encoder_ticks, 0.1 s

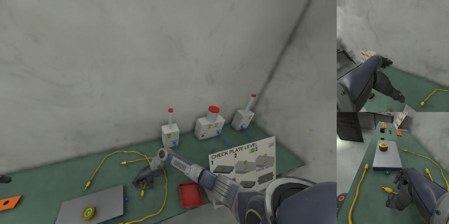R joints 23 33 -67 62 76 -65 -41, 410 26 43, -42 18 -89, 39 92 0, 17, tips 17 25 107, 17 69 108, 6 44 74, -10 40 66, -21 39 60. L joints 84 55 -48 124 39 -93 57, 440 421 421, 47 -12 -87, -62 -75 -23, 96, tips 15 12 123, 21 -106 124, 4 -106 125, -13 -107 122, -28 -104 102. Torso joints 699. Base. Camera 116 -24 774, 76 -24 -61, -30 -95 0
2313,2429,1289,2751,2918,1311,1587,17,17,25,107,17,69,108,6,44,74,-10,40,66,-21,39,60,3004,2669,1500,3459,2492,993,2697,96,15,12,123,21,-106,124,4,-106,125,-13,-107,122,-28,-104,102,699,0,0,2048

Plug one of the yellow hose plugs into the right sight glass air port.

2312,2426,1289,2748,2916,1315,1587,17,17,25,107,17,70,108,6,44,74,-10,40,66,-21,39,60,3004,2669,1500,3458,2492,993,2697,96,15,12,123,21,-106,124,4,-106,125,-13,-107,122,-28,-104,102,699,0,0,2048
